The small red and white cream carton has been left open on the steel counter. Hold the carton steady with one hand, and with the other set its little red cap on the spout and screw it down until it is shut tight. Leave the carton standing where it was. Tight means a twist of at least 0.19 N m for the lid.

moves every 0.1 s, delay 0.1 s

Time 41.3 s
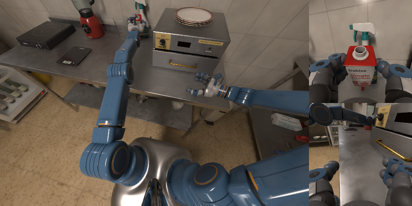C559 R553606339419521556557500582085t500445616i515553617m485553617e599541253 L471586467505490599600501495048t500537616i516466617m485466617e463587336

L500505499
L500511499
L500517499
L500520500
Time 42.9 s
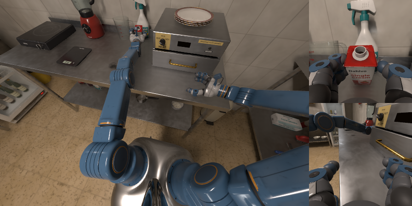C559 R553606339419521556557500582085t500445616i515553617m485553617e599541253 L471603467505489599600501495048t500537616i516466617m485466617e463594337

L500500496
hold
hold
hold
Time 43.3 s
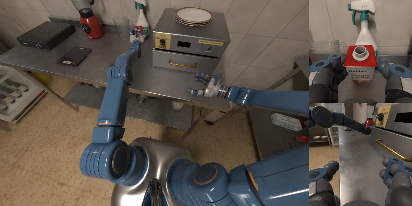C559 R553606339419521556557500582085t500445616i515553617m485553617e599541253 L471603465505489599600501495048t500537616i516466617m485466617e462590336

L500496499
L500492499
L500485500
L500480500
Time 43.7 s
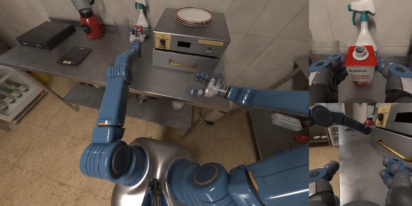C559 R553606339419521556557500582085t500445616i515553617m485553617e599541253 L471601465505490599600501495048t500537616i515466617m485466617e462588336

L500475500
L500473502
L500475503
L500481503
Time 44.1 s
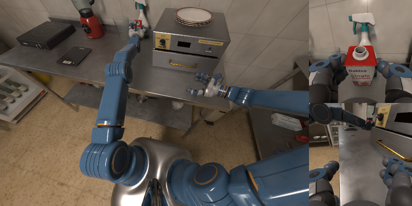C559 R553606339419521556557500582085t500445616i515553617m485553617e599541253 L471592466505490599600501495048t500537616i515466617m485466617e462585336

L500486503
L500491502
hold
hold
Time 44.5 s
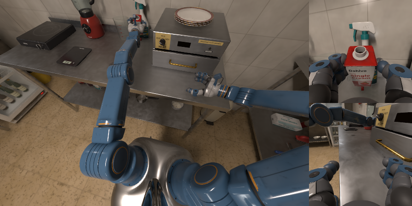C559 R553606339419521556557500582085t500445616i515553617m485553617e599541253 L471586467505490599600501495048t500537616i515466617m485466617e463588336

hold
L500505500
L499511500
L499517500
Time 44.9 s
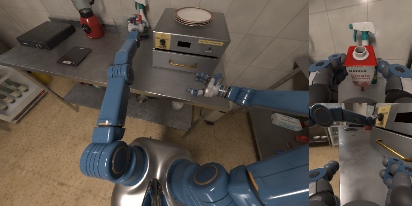C559 R553606339419521556557500582085t500445616i515553617m485553617e599541253 L471587468505490599600501495048t500537616i515466617m485466617e463590336

L499518500
L500519500
L499516500
L500514500
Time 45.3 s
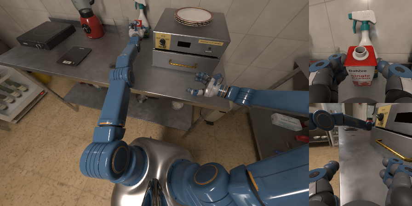C559 R553606339419521556557500582085t500445616i515553617m485553617e599541253 L471595468505490599600501495048t500537616i515466617m485466617e463594337

L500510499
L500507499
L499503499
L499503499
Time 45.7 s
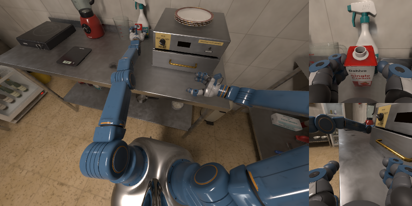C559 R553606339419521556557500582085t500445616i515553617m485553617e599541253 L471601468505490599600501495048t500537616i515466617m485466617e463599337

L500502499
L501502497
L500502495
L499501493
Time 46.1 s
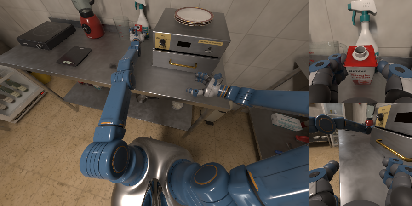C559 R553606339419521556557500582085t500445616i515553617m485553617e599541253 L471602468505489599600501495048t500537616i516466617m485466617e463597337

L499501492
L500500492e500482499
L500499493
L500495496
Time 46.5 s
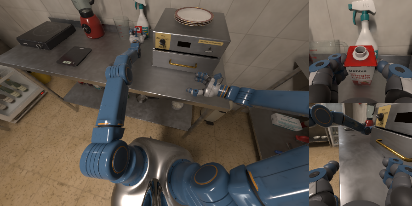C559 R553606339419521556557500582085t500445616i515553617m485553617e599541253 L470603465505490599600501495048t500537616i516466617m485466617e461588336

L499490499
L500486499
L500480500
L500475502
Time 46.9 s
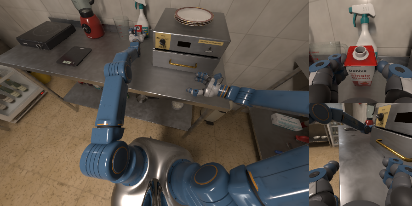C559 R553606339419521556557500582085t500445616i515553617m485553617e599541253 L470599464505490599600501495048t500537616i515466617m485466617e461583335

L501473504
L501475506i500507499
L501479507
L500486506
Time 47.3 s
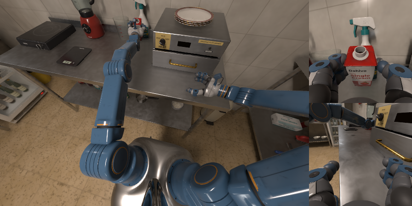C559 R553606339419521556557500582085t500445616i515553617m485553617e599541253 L471589466505490599600501495048t500537616i515466617m485466617e462583335

L499491504
L500495501
hold
hold
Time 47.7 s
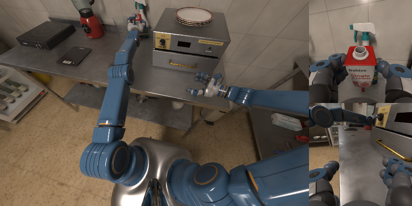C559 R553606339419521556557500582085t500445616i515553617m485553617e599541253 L471586468505490599600501495048t500537616i515466618m485466617e463589336

hold
L499505500501500500500
L499511500502500500500
L499517500
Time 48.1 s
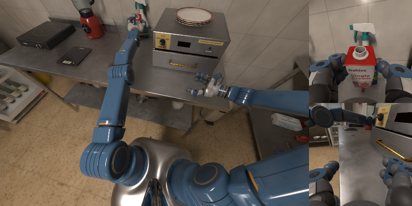C559 R553606339419521556557500582085t500445616i515553617m485553617e599541253 L471586468505489599600501495048t500537616i515466618m485466617e463590336

L499519500502500499500
L499518499
L499516499502500500500
L499512499
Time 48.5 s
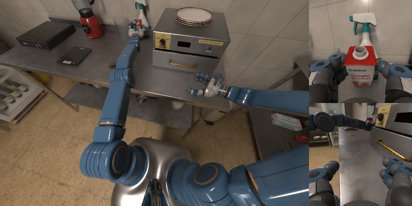C559 R553606339419521556557500582085t500445616i515553617m485553617e599541253 L470595468505487599600500495048t500537616i515466618m484466617e463595337

L499510500
L500507500
L500505499
L500502499
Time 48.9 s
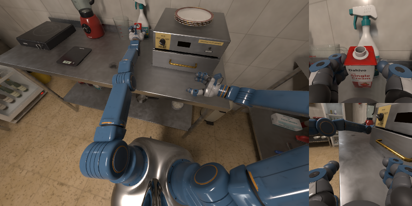C559 R553606339419521556557500582085t500445616i515553617m485553617e599541253 L470600468505487599600500495048t500537616i515466618m484466617e463602337

L500501499
L500502497
L500500494
L500499490
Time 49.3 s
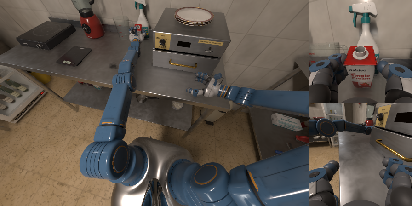C559 R553606339419521556557500582085t500445616i515553617m485553617e599541253 L470601467505486599600500495048t500537616i515466618m484466617e462596337

L500501490
L499501491
L499500492
L500497493
